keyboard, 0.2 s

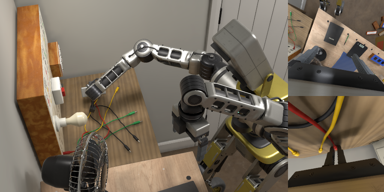R -281 1349 1365, -16 65 74, -98 0 -20, 10. L 106 895 686, 0 100 0, 50 0 -87, 110. Base. Camera 1367, -2 72 70, 100 2 0

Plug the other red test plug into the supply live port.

R> a1 r13 s3 q3 x10
